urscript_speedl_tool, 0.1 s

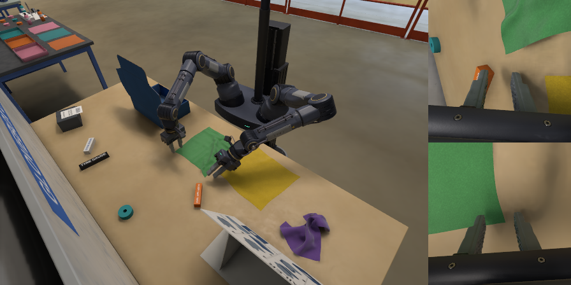R -238 839 827, 0 100 1, -70 1 -71, 38. L -60 836 654, -72 66 -22, 62 75 20, 30. Base. Camera 1675, -4 70 71, 100 6 0

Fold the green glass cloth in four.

speedl(in_tool([0.019, -0.004, -0.102, 0.00, 0.00, 0.00]), a=5) # right
rq_move(163) # right
speedl(in_tool([-0.004, -0.031, -0.069, -0.43, -0.20, -0.20]), a=5) # left
rq_move(180) # left
set_base([0.000, 0.000, 0.00])
